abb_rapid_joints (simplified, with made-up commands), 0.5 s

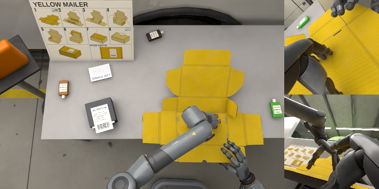R joints -15 33 -45 94 17 45 15, 418 -72 31, 60 73 -33, 44 4 90, 96, tips 17 -14 122, 29 106 123, 6 107 125, -18 107 121. L joints 46 35 -60 89 73 -56 -33, 545 7 23, 1 7 -100, -10 99 7, 96, tips 17 13 122, 29 -106 123, 6 -107 125, -18 -107 121. Torso joints 678. Base. Camera 423 293 1014, 25 0 -97, 4 -100 1
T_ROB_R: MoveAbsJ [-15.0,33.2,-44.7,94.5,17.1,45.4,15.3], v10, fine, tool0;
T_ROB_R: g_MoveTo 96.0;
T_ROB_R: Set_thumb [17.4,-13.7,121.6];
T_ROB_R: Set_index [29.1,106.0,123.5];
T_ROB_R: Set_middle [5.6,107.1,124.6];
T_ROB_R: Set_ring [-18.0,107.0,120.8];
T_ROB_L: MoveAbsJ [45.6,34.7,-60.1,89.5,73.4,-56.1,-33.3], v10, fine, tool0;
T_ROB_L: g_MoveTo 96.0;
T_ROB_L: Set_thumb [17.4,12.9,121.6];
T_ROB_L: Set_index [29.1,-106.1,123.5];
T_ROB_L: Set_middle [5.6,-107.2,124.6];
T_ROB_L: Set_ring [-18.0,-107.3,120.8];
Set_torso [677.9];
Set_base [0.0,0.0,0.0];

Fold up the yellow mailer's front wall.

T_ROB_R: MoveAbsJ [-17.3,35.6,-40.4,106.0,17.2,36.4,16.5], v150, fine, tool0;
T_ROB_R: Set_thumb [16.1,-11.5,122.0];
T_ROB_R: Set_index [29.1,105.9,123.5];
T_ROB_R: Set_middle [5.6,107.0,124.6];
T_ROB_R: Set_ring [-18.4,107.0,120.8];
T_ROB_L: MoveAbsJ [46.2,33.9,-61.1,87.8,73.2,-57.4,-33.0], v20, fine, tool0;
T_ROB_L: g_MoveTo 87.7;
T_ROB_L: Set_thumb [17.2,13.1,121.6];
T_ROB_L: Set_middle [5.6,-96.2,126.9];
T_ROB_L: Set_ring [-17.6,-106.6,121.3];
